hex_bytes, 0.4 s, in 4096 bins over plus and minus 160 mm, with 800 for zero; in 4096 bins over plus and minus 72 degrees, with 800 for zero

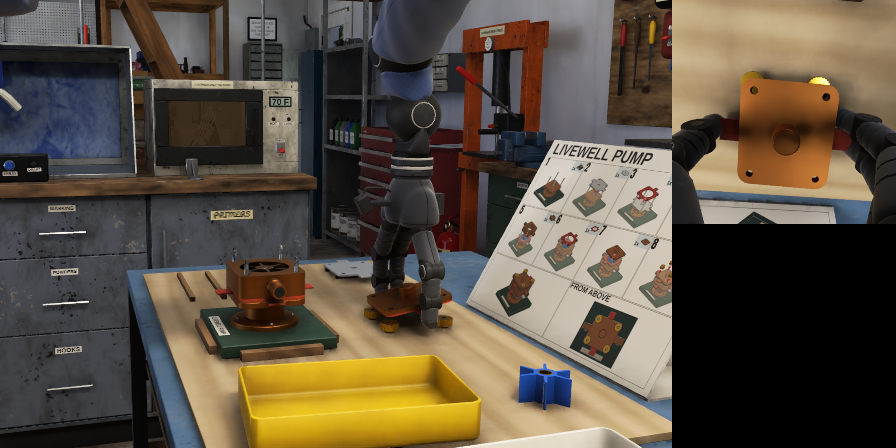R 106 288 1094, -1 100 -1, -33 1 95, 116, tips 0 -73 178, 15 59 179, -15 73 178. Base. Camera 331, 0 16 99, 100 -1 0

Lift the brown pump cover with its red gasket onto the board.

8017FD8867FB7FD8144D48007457F38008777F080087C7F2800800800
